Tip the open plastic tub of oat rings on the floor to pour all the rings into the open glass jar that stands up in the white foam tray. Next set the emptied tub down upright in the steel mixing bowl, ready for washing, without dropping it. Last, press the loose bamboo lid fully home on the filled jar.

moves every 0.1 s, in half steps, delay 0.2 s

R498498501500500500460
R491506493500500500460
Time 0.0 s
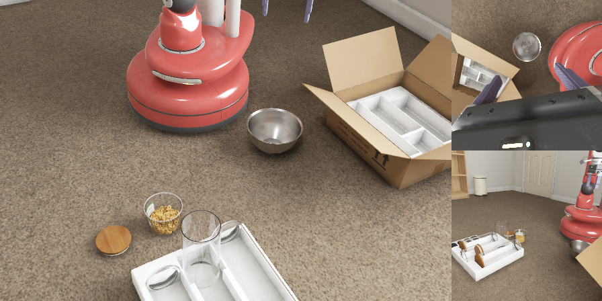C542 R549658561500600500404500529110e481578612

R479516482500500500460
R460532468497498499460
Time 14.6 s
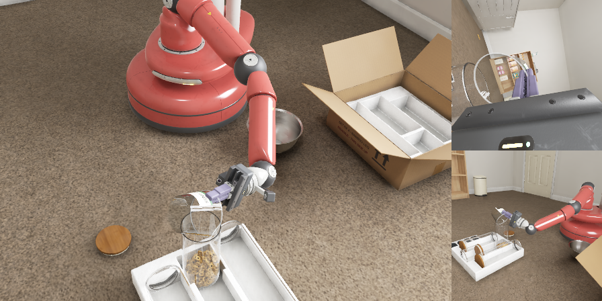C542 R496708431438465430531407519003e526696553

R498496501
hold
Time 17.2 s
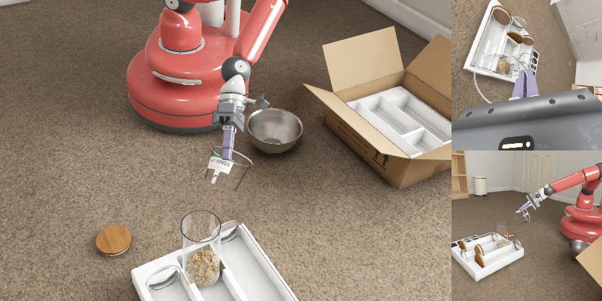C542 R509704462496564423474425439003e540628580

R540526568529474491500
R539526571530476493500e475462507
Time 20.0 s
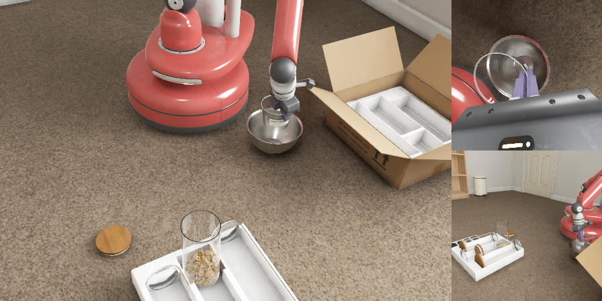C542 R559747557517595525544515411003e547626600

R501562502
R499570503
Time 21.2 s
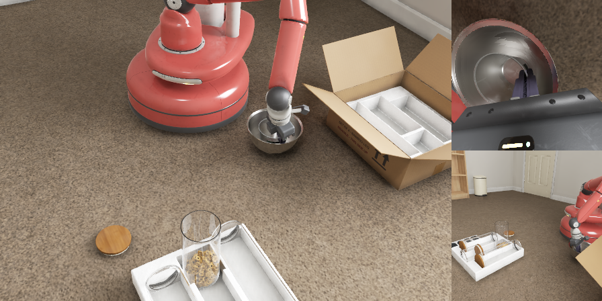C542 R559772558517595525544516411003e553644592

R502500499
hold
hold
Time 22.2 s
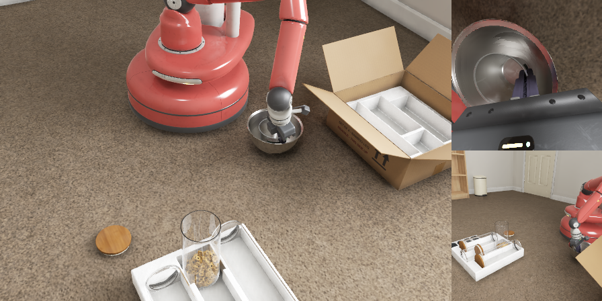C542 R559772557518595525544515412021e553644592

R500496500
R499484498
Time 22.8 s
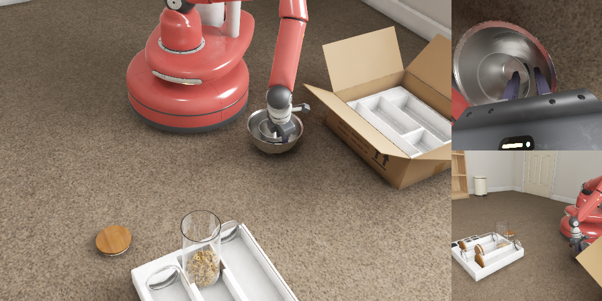C542 R559766557518595525544515412030e552639593

R497458497
R497480499
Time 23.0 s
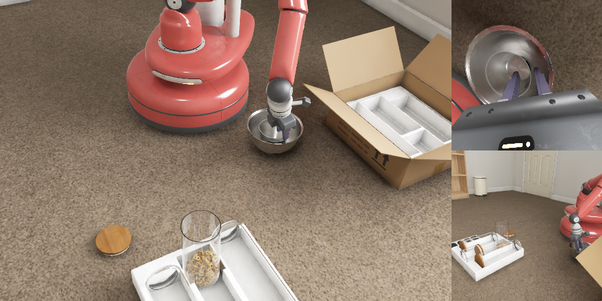C542 R559758556518595525544515411030e550634595

R500492500
hold
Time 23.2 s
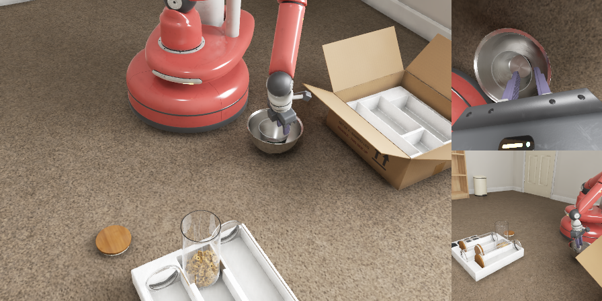C542 R558756556518595525544515412030e550632596

hold
R482496487500502500540
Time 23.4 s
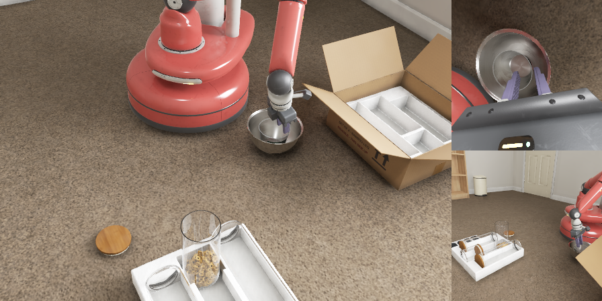C542 R558756556518595525544515412030e549632596

R462492473500504500540
R440488454497514499540
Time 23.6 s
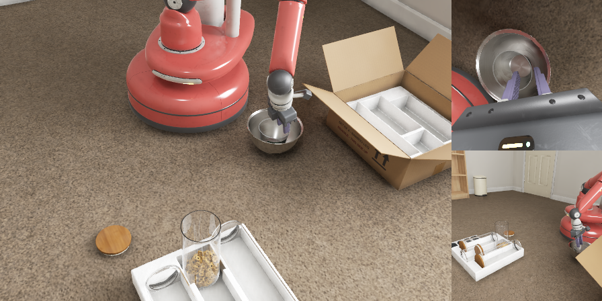C542 R557756555518595525544515411036e549632595

R423486441496524500540e480498456
R416486435496532500540
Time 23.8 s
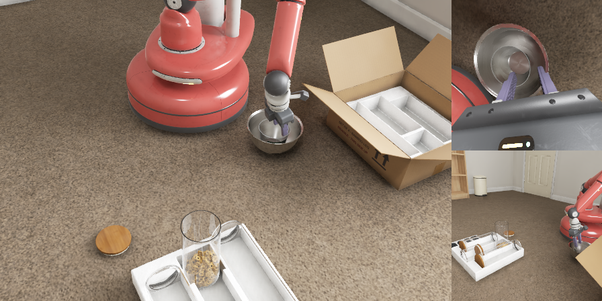C542 R553755552519595525542515410058e547630591

R414488436496536500530
R415490433496538500500
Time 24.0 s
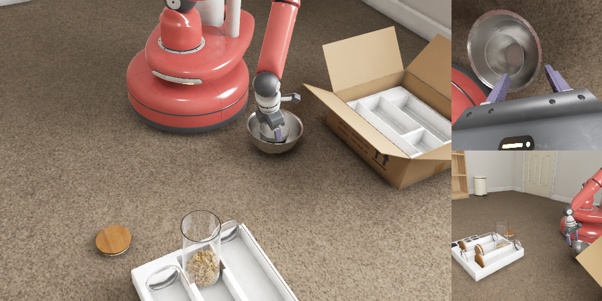C542 R542753543522596520529513405094e544630586

R415492433496538500500e471506445
R415496433496538500500e471512445
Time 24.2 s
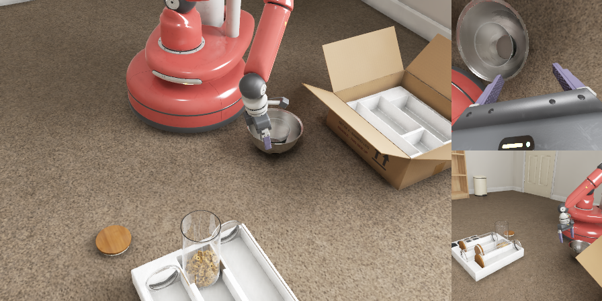C542 R533752536525596515515511402110e540629579

R414500434496538500500e466514442
R415502433496538500500e464516443
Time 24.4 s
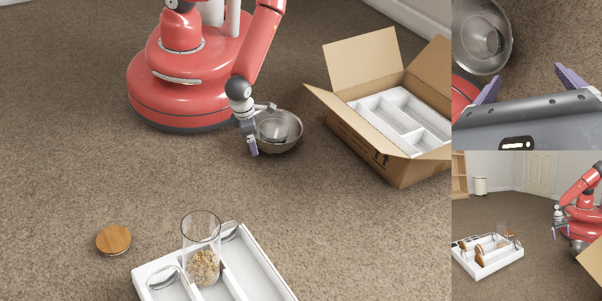C542 R524752529527596510501510401110e537630573

R415502433495538498500e462518444
R415502433495538498500e461520446
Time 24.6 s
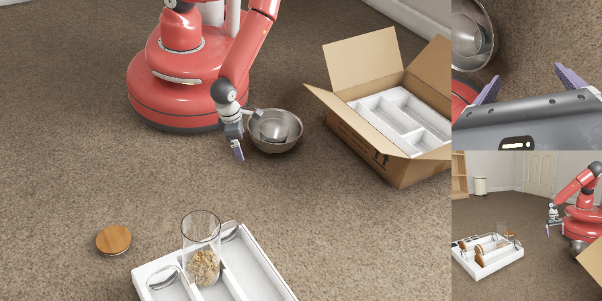C542 R516752523528596506490509401110e533632567

R414502434494538500500
R414502436494536500500
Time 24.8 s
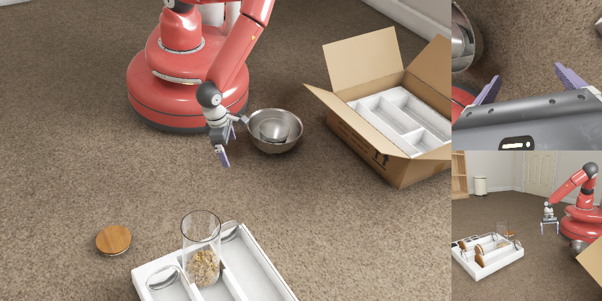C542 R505753514529596499472507404110e528634561

R414502434496536500500
R414502434496538500500e453526454
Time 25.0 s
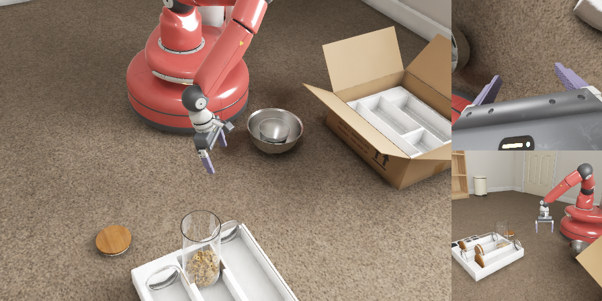C542 R496753507528596493459505409110e523636555

R414500434494538500500e454528457
R414502434493538498500e453528460
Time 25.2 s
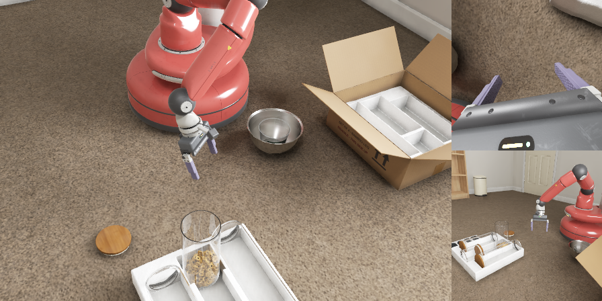C542 R486753500527595488447504415110e518638550

R414502434495538498500
R412502435496538500500
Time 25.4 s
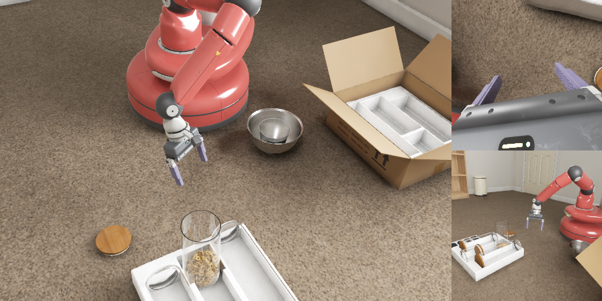C542 R477754493526595482435503424110e513641546

R411500433494538500500
R412502435494538500500e448532468
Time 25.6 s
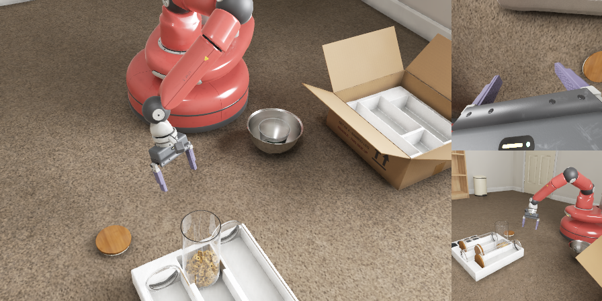C542 R470754487524595479428503431110e506644542

R412502437496538500500e451536471
R412502435496538500500e447538473
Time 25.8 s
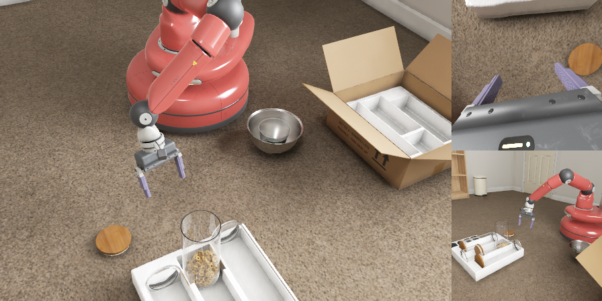C542 R460755480520594473418501442110e500647538

R412504435493536498500e442538475
R412516437494528500500e435552473
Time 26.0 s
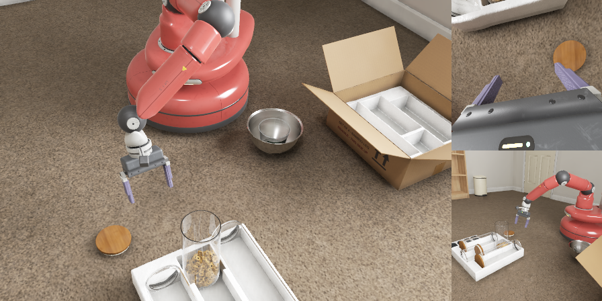C542 R450755473517594470411501454110e495651535

R418534441496518501500
R436562453498508501500
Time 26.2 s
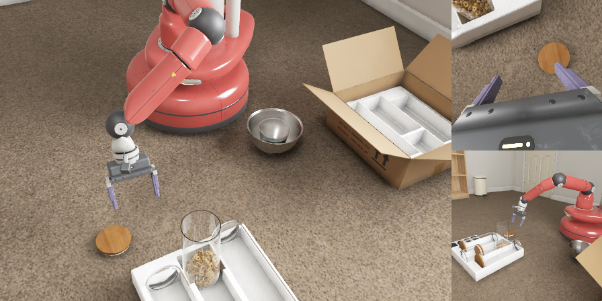C542 R441756466513593466406501466110e488656532

R458582469
R479574484
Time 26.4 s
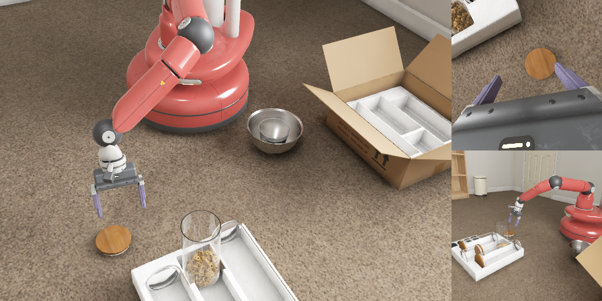C542 R431763459511593465404500472110e480663530

R493552494
R499526498
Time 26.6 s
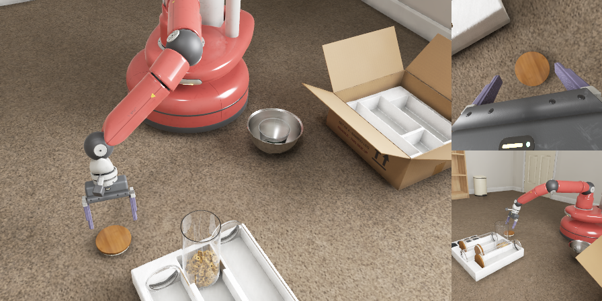C542 R428770457511593465404500472110e475671529

R500512500
R501502502
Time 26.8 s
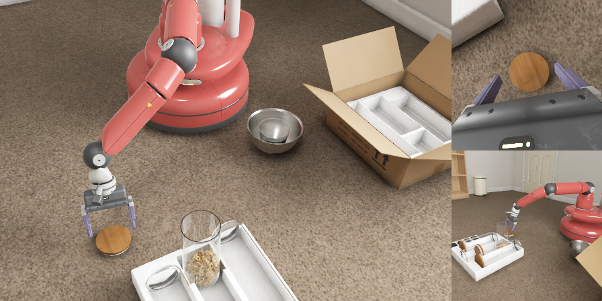C542 R428775456511593465404500472110e474673529

hold
hold
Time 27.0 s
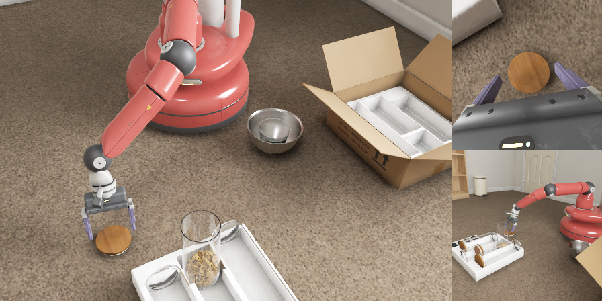C542 R428776456511593464404500472110e473674529

hold
R500502500
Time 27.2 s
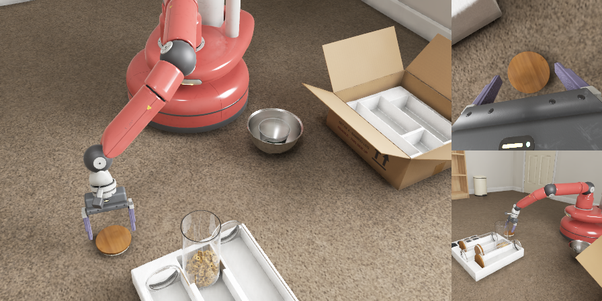C542 R428776457510593464404500472110e474674529

R500506500
R500514500
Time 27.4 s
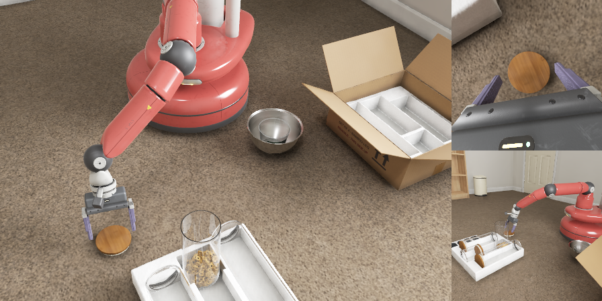C542 R428776457511593464404500472110e473674529

R500520500
R501522502
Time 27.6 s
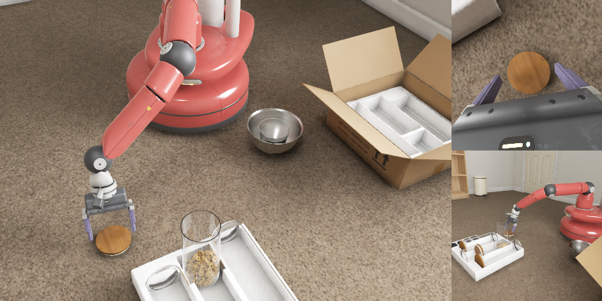C542 R428778456511593464404500472110e473675529

R501520502
R500518500
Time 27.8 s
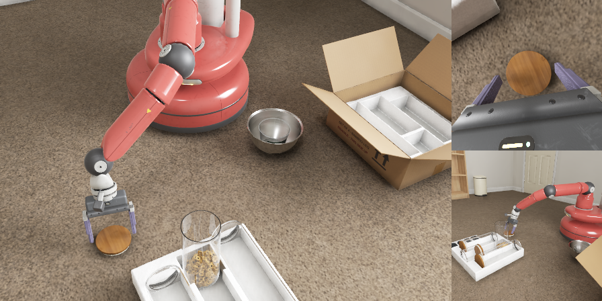C542 R428781457511593464404500472110e472677529

R498518501
R500514500
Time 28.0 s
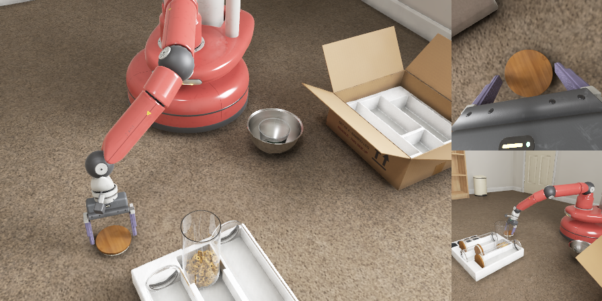C542 R428783457511593464404500472110e472679529

R500508500
hold
